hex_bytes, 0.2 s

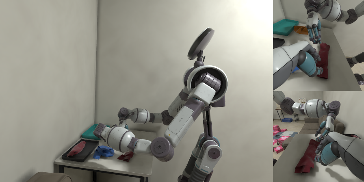R -43 619 1458, 40 87 -29, -45 -8 -89, 8, tips 21 44 153, 30 72 155, 6 72 155. L -67 631 1303, 64 77 -4, 10 -14 -98, 27, tips 21 -34 153, 30 -82 155, 6 -82 154. Base. Camera 704, 1 14 99, 100 -6 0

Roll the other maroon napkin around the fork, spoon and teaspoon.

800800800800800800EED800800800800800800800800800800800800800800800C4A8008008008008008008008008008047FD7FF
